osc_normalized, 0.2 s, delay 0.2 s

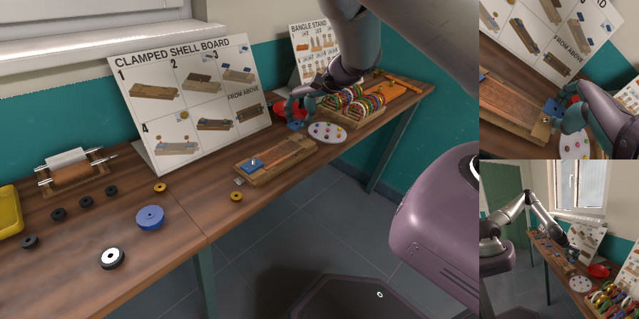R 490 -72 83, 0 0 -100, 100 1 0, 29, tips 15 25 124, 24 69 125, 6 69 125, -10 42 56, -22 41 51. Base. Camera 125 452 446, 59 -50 -64, -63 -77 2

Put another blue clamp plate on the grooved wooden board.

[-0.033, -0.006, -0.040, 0.000, 0.000, 0.000, 0.70, 0.000, 0.000, 0.000, 0.000, 0.000, 0.000, 0.000, 0.000, 0.000, 0.000, 0.000, 0.000, 0.000, 0.000, 0.000, 0.000, 0.000, 0.000]
